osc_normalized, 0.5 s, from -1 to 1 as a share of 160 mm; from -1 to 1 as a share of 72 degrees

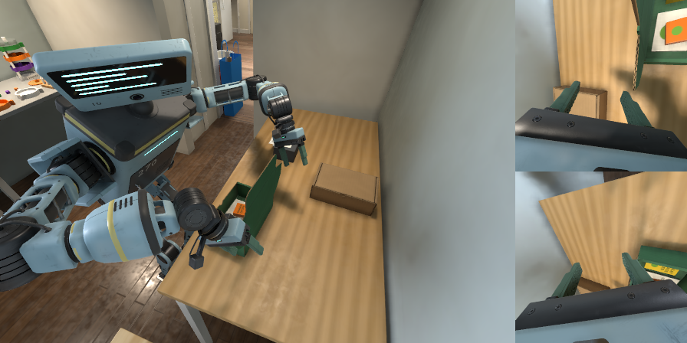R 613 -204 209, 45 25 -86, -86 -14 -49, 74. L 614 192 212, 45 -26 -85, -85 16 -50, 74. Base. Camera 778 -484 780, -32 67 -67, 90 43 1

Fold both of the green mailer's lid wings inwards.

[-0.140, 0.120, 0.007, 0.001, -0.028, -0.007, -0.34, -0.142, -0.125, 0.005, -0.001, -0.022, 0.007, -0.35, 0.000, 0.000, 0.000]
